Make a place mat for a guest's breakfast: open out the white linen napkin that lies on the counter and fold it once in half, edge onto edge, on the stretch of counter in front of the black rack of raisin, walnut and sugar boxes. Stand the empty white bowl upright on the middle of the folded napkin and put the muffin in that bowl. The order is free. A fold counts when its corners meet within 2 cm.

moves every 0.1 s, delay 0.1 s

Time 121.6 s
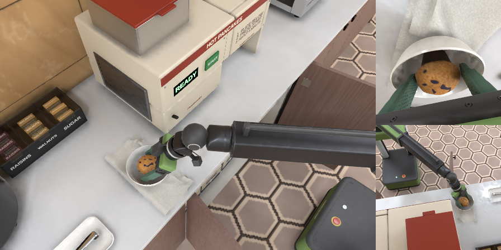C558 R466732354441581505492500400088e531678348

hold
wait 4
R501494500500500504500
R501487500500500509500
R504480500501500514500
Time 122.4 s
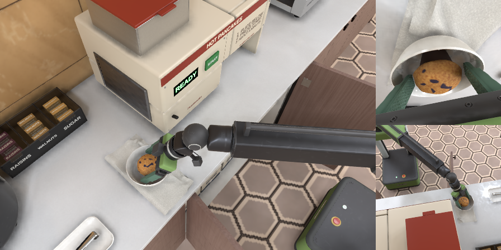C558 R467730354438578505492500400094e533678348

R506475500501500516500
R510471500502500517500
R515468499502500518500
R521467498502500518500
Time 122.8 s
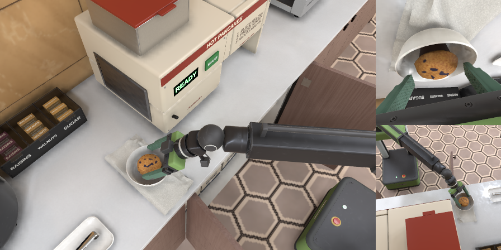C558 R469723354426567506492500400094e542678348

R527468497501500517500
R534469497501500516500
R540472497501500514500
R543477497501500511500
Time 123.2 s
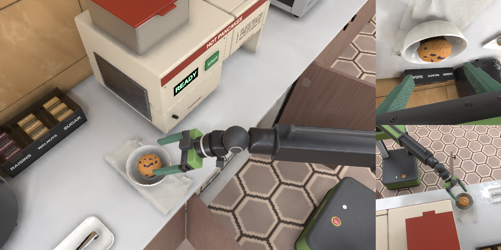C558 R481711353413549507492500400094e564678346

R543483497501500508500
R535489497500500505500
R526494498500500503500
R514498499
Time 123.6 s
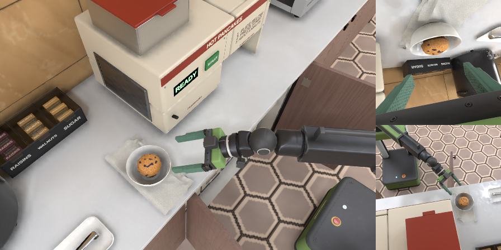C558 R494706351410542507492500400094e579678344

hold
R502500500
hold
hold
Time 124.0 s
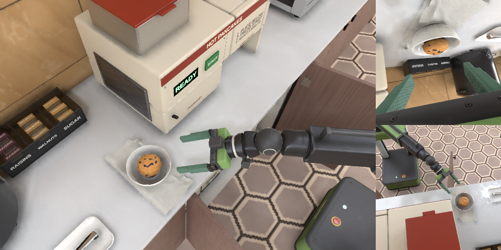C558 R495706351410542507492500400094e581678344

hold
hold
hold
hold
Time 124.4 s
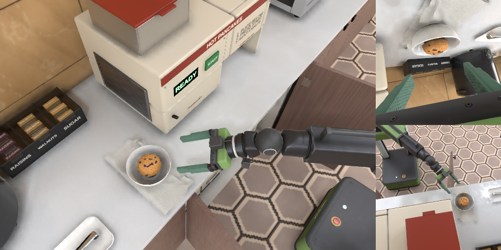C558 R495706351410542507492500400094e581678344

hold
hold
hold
hold
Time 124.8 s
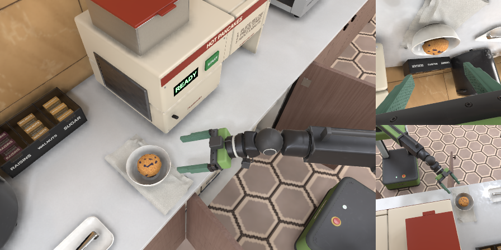C558 R495706351410542507492500400094e581678344

done
